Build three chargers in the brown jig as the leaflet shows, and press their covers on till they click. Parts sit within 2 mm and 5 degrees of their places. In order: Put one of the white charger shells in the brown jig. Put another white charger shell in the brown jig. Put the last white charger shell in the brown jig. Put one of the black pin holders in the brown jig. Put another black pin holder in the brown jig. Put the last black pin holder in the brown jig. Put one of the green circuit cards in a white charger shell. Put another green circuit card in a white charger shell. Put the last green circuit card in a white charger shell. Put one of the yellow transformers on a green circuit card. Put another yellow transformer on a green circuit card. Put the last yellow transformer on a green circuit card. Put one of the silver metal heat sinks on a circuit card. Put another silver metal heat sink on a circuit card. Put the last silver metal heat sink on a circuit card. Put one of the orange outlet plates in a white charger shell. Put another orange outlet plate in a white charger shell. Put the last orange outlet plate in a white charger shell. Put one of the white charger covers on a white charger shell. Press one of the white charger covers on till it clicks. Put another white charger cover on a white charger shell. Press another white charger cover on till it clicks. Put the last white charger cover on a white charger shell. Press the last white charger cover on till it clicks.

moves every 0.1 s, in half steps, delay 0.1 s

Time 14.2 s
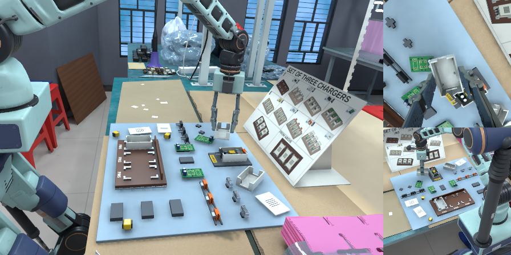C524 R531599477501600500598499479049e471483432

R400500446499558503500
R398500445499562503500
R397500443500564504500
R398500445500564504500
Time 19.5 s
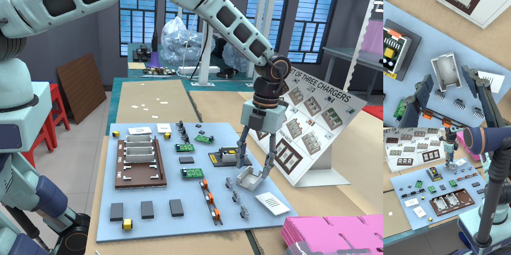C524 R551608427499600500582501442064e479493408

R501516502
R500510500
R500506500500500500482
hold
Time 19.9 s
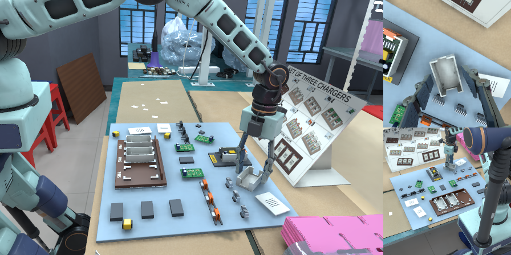C524 R551611427499600500582501442064e480494408

hold
hold
R500496500
R497476499
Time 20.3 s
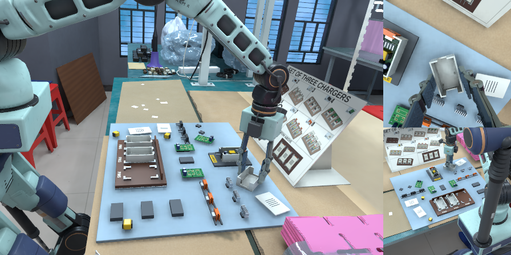C524 R551611427499600500582501442049e480494408

R489454500500500500495
R461442498500504500500
R426444498500512500500
R398460496500524500500
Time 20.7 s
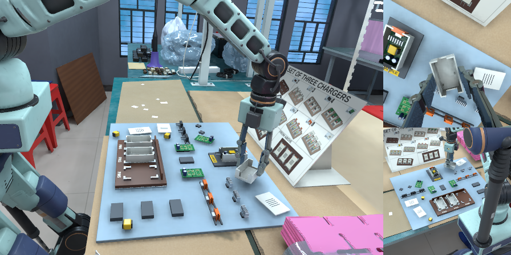C524 R545602426500600500580500440049e472481407

R383484496501532502500
R378498493500538504500
R378500495500540504500
R376502496501542502500
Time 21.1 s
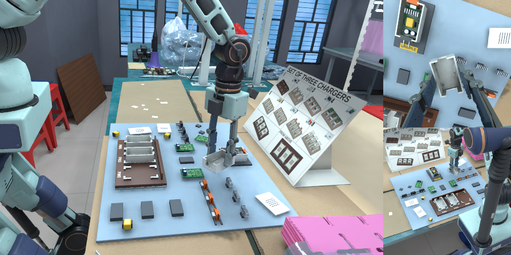C524 R523598425500600500566500425049e462467408

R376502496501544502500
R378500493499542503500
R378502495500538504500
R380506495499534503500
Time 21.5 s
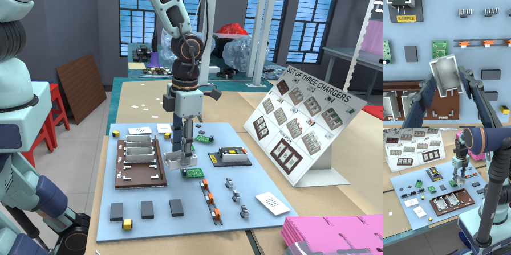C524 R493598424500600500535500406049e446454412

R393514496501526502500
R428528498501514502500
R465536498
R489526500
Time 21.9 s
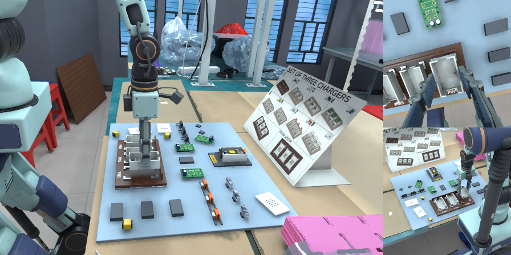C524 R475602423501600500520500402049e441451414

hold
hold
hold
R501504502500502500500
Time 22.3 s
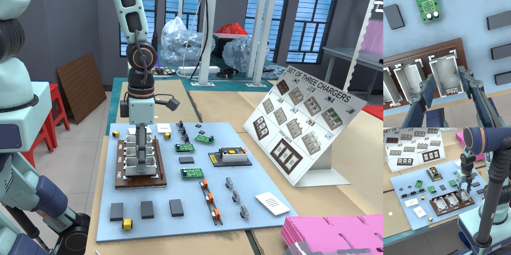C524 R473605423500600500520500402049e444453415

R501508502
R501510502
R500510500
R500510500
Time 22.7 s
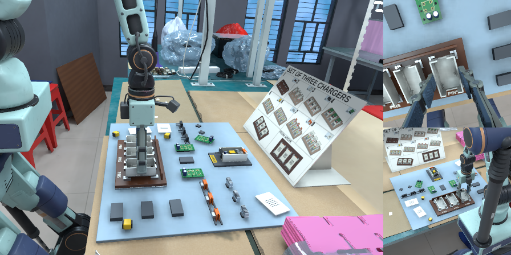C524 R473606423499600500519500402049e446454416

R502508499
hold
R500502500500500500510
R500502500500500500509
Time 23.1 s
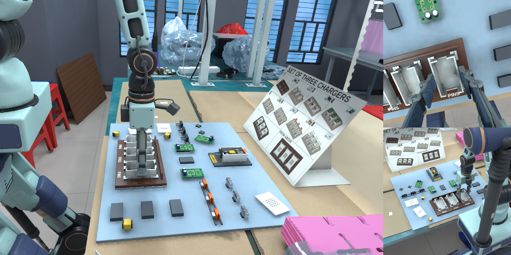C524 R473608423499600500519500402049e447455416

hold
hold
R500496500
R500480500
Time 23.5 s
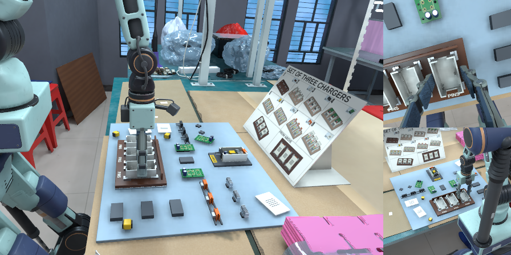C524 R473608423499600500519500402058e447455416

R503464507500498500500
R519466540500482500500
R537480574500462500500
R547492594498444501500
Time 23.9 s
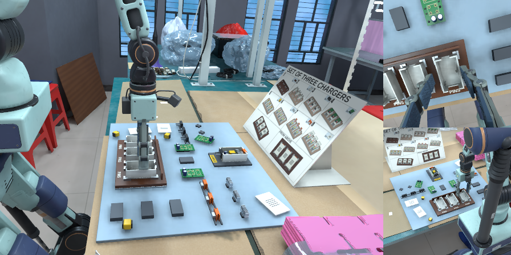C524 R475602426500600500524500403058e443452416

R548498597500432500462
R547500594502428499500
R545502590502426499500
R544502586500428500500
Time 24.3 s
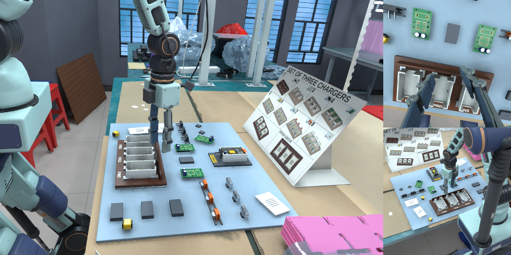C524 R486601449499600499571500430046e450458424

R544500586500428500500
R544500588502428499500
R544500592502428499500
R544502592502434499500
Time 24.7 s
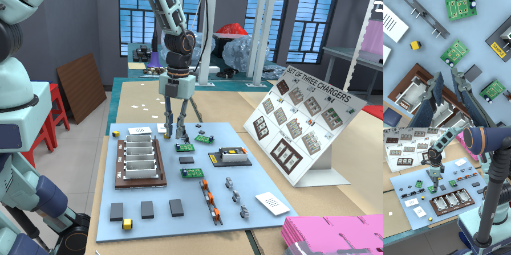C524 R496601468499600499597501477020e458466428

R544504586502442499500e539550519
R533512564501458497500e532544518
R519520538501474497500
R506514517
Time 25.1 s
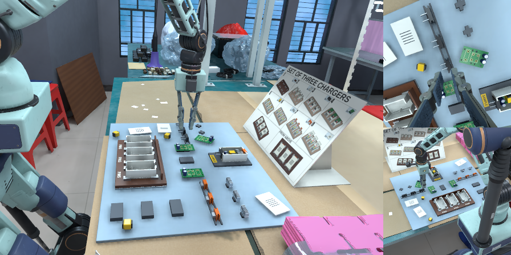C524 R503603483499600499599501514020e464474432

hold
R502500499502500499500
hold
hold
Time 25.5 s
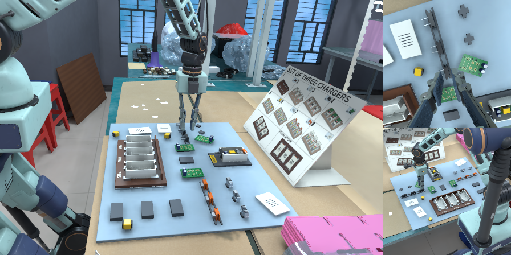C524 R504605485500600499598501519020e466476433

R497512499
R497524497
R499530496
R501526497
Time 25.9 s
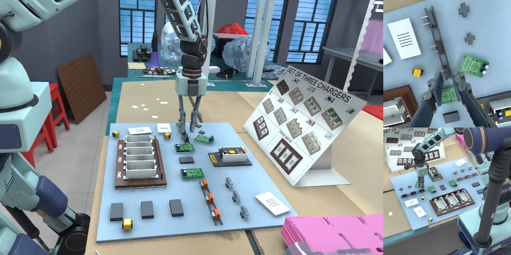C524 R504607485499600500598501519020e467477433

R502518499
R500514500
hold
R500504500500500500486
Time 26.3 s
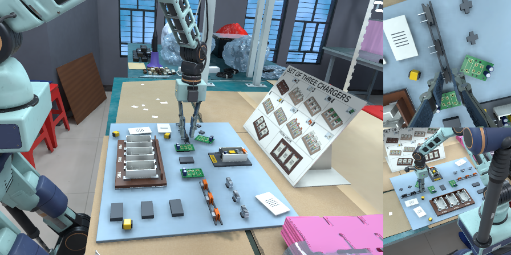C524 R504612485499600500598501519020e468480434

hold
R500500500
hold
hold
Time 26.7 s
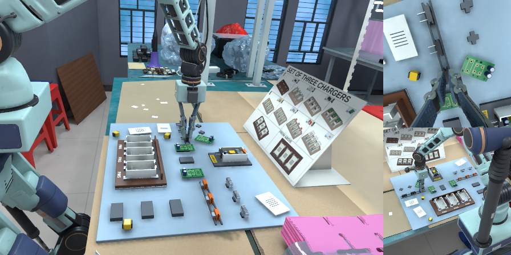C524 R504612485499600500598501519008e468480434

hold
R500496500500500500497
R500478500
R494458496
R475444475
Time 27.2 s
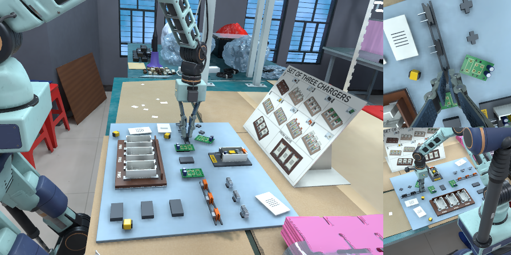C524 R504610485499600500598501519008e468479434

R452444452
R434462433
R421484423
R416498416
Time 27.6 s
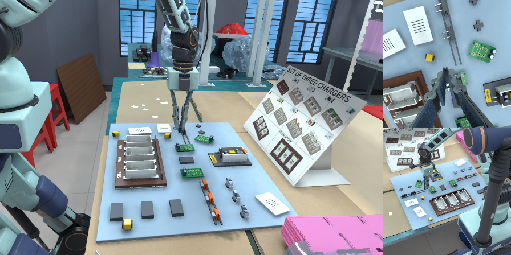C524 R495600476500600500598500519008e459466427

R416500416
R417502418
R417502418
R421500421
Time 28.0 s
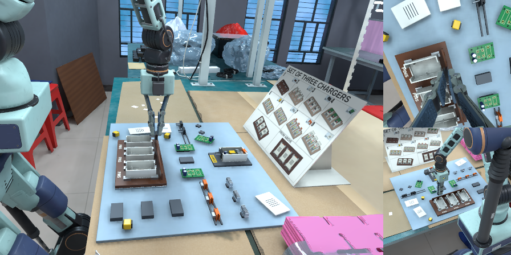C524 R477599457500600500598500519008e448456419

R427500427
R445506446
R466510466
R486506486
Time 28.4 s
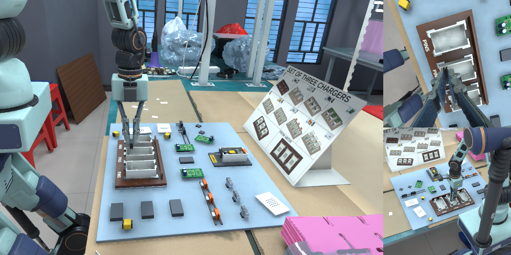C524 R462600442500600500598500519008e439450415

R497502497498498501500
hold
R500500500498500501500
hold
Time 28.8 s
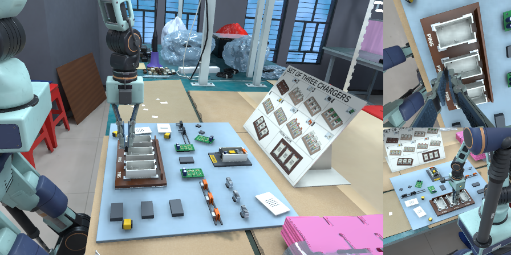C524 R460601440500600499598500519008e438449415

R500500500
R500504500
R500510500
R500512500
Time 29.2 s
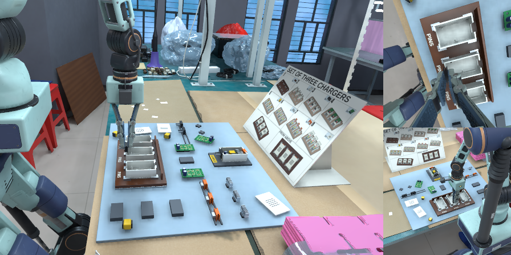C524 R460601440500600499598501519008e439450416

R500514500
R500518500
R500520500
R500516500
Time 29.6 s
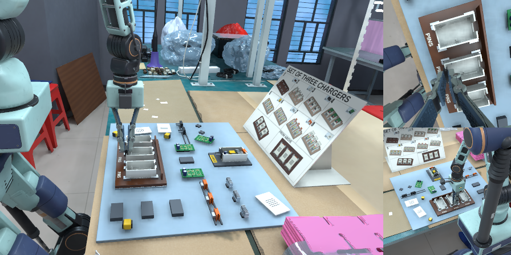C524 R460604440499600499598501519008e442452418

R500512500
R500506500
R500502500500500500508
hold
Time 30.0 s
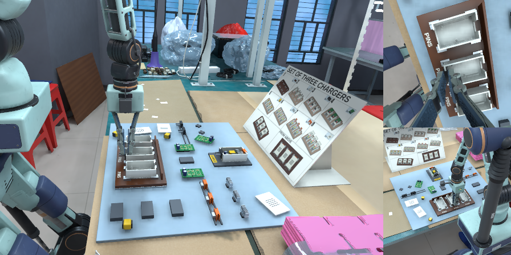C524 R460607440500600499598501519008e444453420

hold
hold
R501498502
R504482505
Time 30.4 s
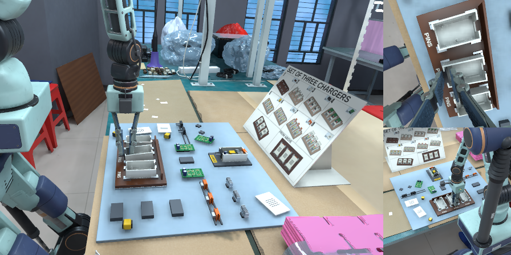C524 R460607440499600499598501519016e444453420

R511466517500500500504
R528472551
R543488584500500500500
R553498604
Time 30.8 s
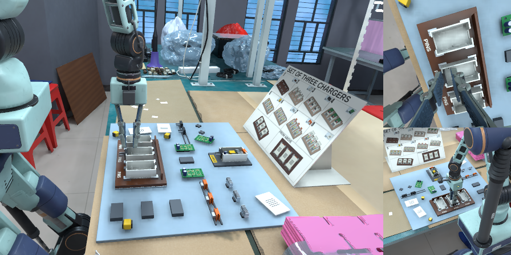C524 R463602445500600499598500519020e442452418

R556500607
R556500607
R558500606
R558500606
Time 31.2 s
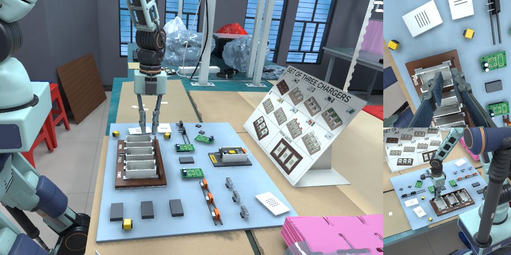C524 R476601471499600498598501519020e452461430

R556500607
R556500607
R556500607
R556500603
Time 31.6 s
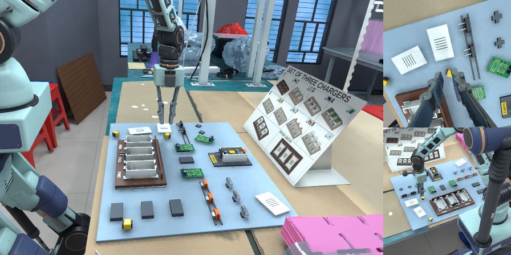C524 R487601492499600498598501519020e458469438

R552504596
R537512569
R523520543
R513514518
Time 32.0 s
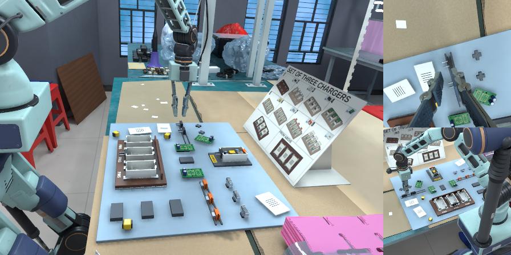C524 R497603512499600498598502519020e463482450

hold
hold
hold
R500512500
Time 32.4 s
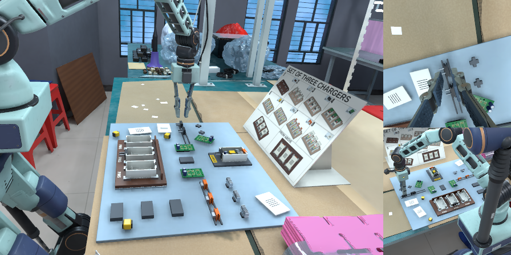C524 R498605514499600499598501520020e463485452

R500524500
R498528501
R498526501
R500520500
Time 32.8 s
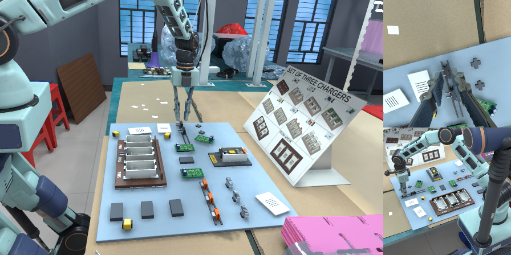C524 R498609514500600499598501519020e464488453

R500512500
R500506500
R500504500500500500487
hold
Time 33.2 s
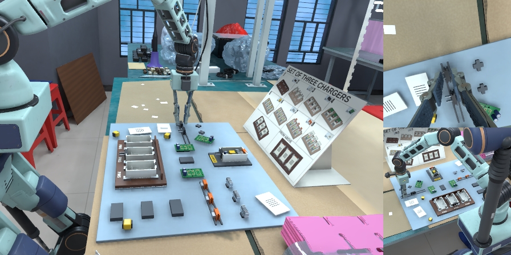C524 R498612514500600499598501520020e465489453

hold
hold
hold
hold
R500496500500500500497
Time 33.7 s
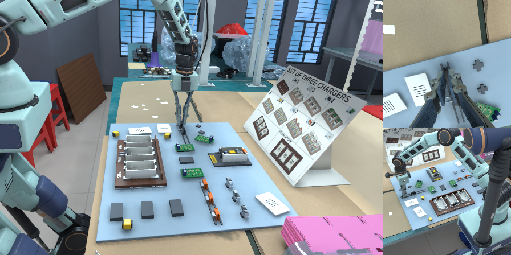C524 R498612514500600499598501519008e465489453

R497478499
R493456492
R474442467
R451444440e475422445
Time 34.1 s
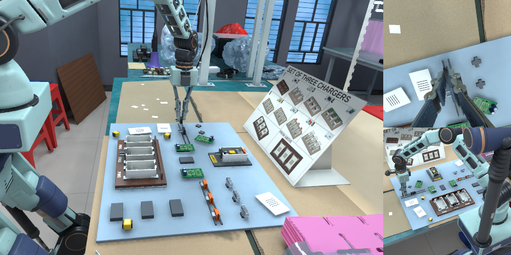C524 R496604511500600499598500520008e462482450

R434462418
R428486408
R423500401
R421502400
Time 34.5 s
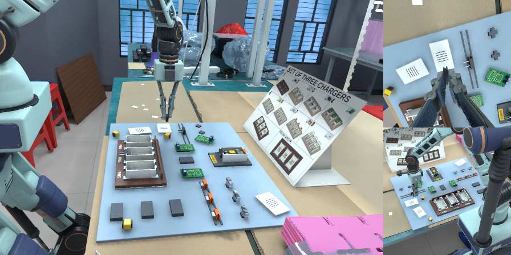C524 R481599492500600499598500519008e454465438

R422500402
R424500403
R425502405
R430502411
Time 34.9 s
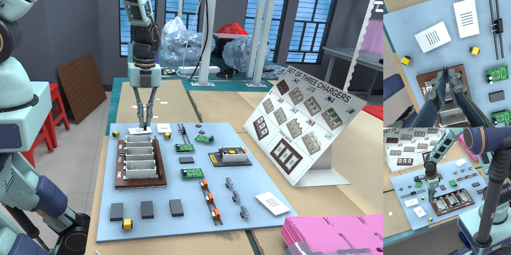C524 R464599470501600500598500519008e444454429

R447506435
R465510458
R484508480
hold
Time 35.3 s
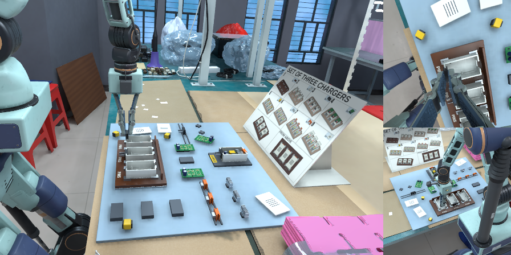C524 R456601460500600499598500519008e439451427

R500500500
hold
hold
R500504500
R502510499
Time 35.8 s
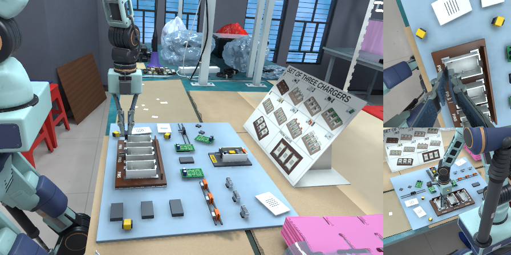C524 R456601459500600499598500519008e439451426

R503512501
R500514500
R500518500
R500520500
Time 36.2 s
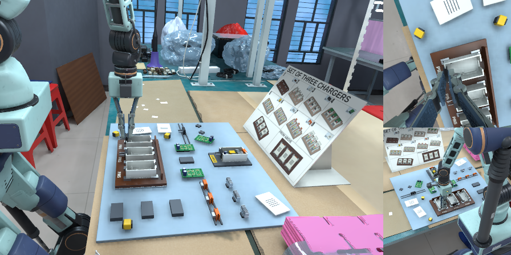C524 R456604459500600499598500519008e441453428

R500516500
R500510500
R500506500
R500504500500500500508
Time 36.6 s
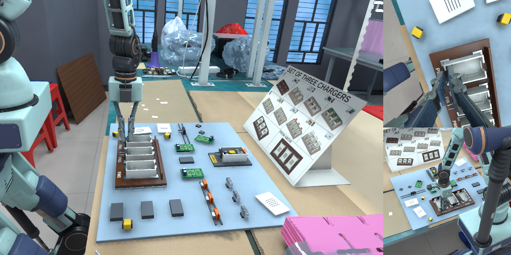C524 R456606459500600499598500519008e443455431

hold
hold
hold
R501496502500500500504
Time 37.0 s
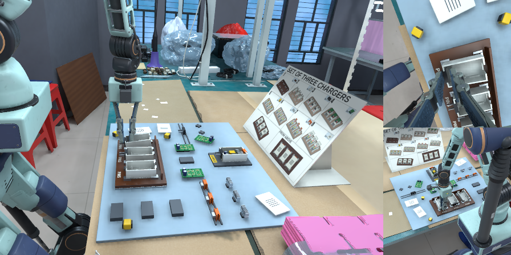C524 R456607459500600499598500519016e444455432

R507480506
R519466516
R548472542
R576488565
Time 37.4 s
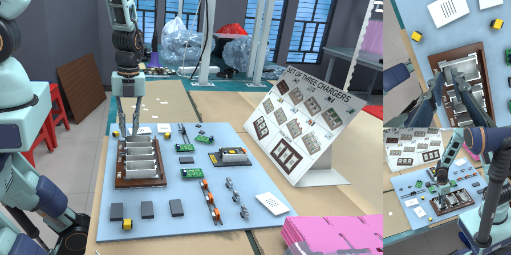C524 R459602462500600499598500519020e442453429

R592500578500500500500
R596500583
R596500583
R596500583
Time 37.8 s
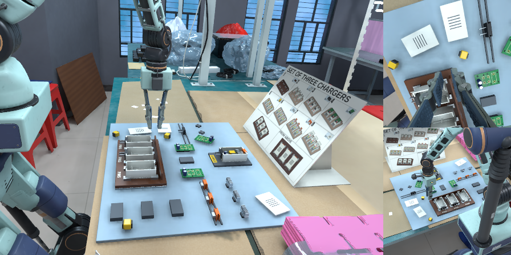C524 R479601479499600498598501519020e452461432

R594500582
R587502576
R566512556
R541520534
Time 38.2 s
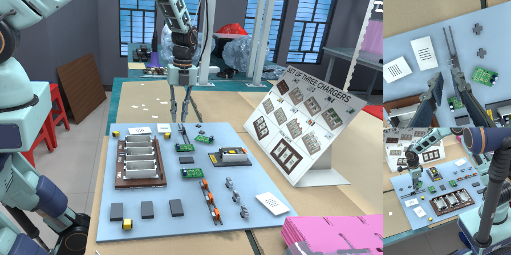C524 R498602496499600498598502519020e462474439

R518516514
hold
hold
hold
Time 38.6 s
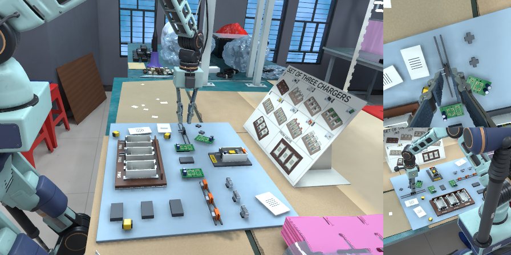C524 R501605499499600499598501519020e465480442

hold
R500512500
R500524500
R498528501
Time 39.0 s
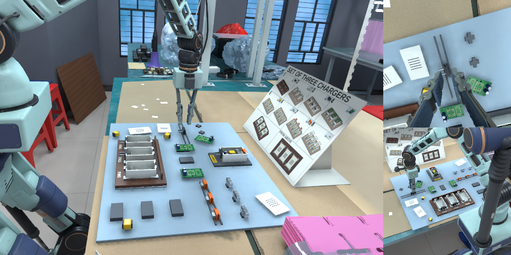C524 R501606499500600499598501519020e465480442

R498526501
R500520500
R502514499
R500508500
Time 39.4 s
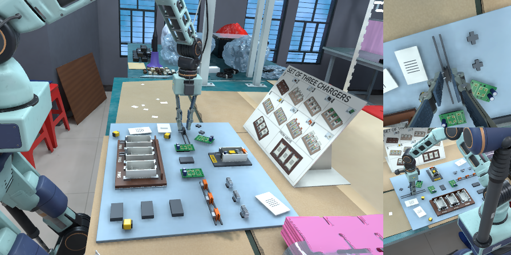C524 R501611499500600499598501519020e467483444

R500504500500500500487
hold
R500500500
hold
